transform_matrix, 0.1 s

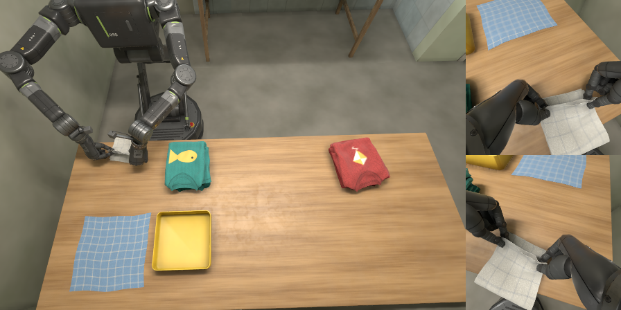R 567 -84 25, -35 47 -81, 89 -9 -44, 0, tips 15 41 125, 17 54 126, 6 44 64, -10 43 57, -22 42 51. L 598 24 31, -44 -40 -81, -89 9 44, 0, tips 15 -39 125, 17 -53 126, 7 -44 64, -10 -43 57, -22 -41 51. Base. Camera 1102 468 1074, -42 1 -91, 5 100 -1
right matrix: 0.276 0.894 -0.353 0.567 0.878 -0.085 0.471 -0.084 0.391 -0.440 -0.808 0.025; gripper: 0.000; thumb: 0.015 0.041 0.125; index: 0.017 0.054 0.126; middle: 0.006 0.044 0.064; ring: -0.010 0.043 0.057; little: -0.022 0.042 0.051
left matrix: 0.101 -0.894 -0.437 0.598 -0.913 0.091 -0.398 0.024 0.395 0.439 -0.807 0.031; gripper: 0.000; thumb: 0.015 -0.039 0.125; index: 0.017 -0.053 0.126; middle: 0.007 -0.044 0.064; ring: -0.010 -0.043 0.057; little: -0.022 -0.041 0.051
base: 0.000 0.000 0.000

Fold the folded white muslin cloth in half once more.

right matrix: 0.276 0.894 -0.352 0.564 0.878 -0.086 0.471 -0.084 0.391 -0.440 -0.809 0.026; thumb: 0.015 0.040 0.124; index: 0.016 0.054 0.125; middle: 0.006 0.045 0.071; ring: -0.010 0.041 0.062; little: -0.021 0.039 0.058
left matrix: 0.101 -0.894 -0.437 0.596 -0.913 0.091 -0.398 0.025 0.395 0.440 -0.807 0.033; thumb: 0.015 -0.039 0.124; index: 0.016 -0.053 0.125; middle: 0.007 -0.045 0.072; ring: -0.010 -0.041 0.062; little: -0.022 -0.039 0.056
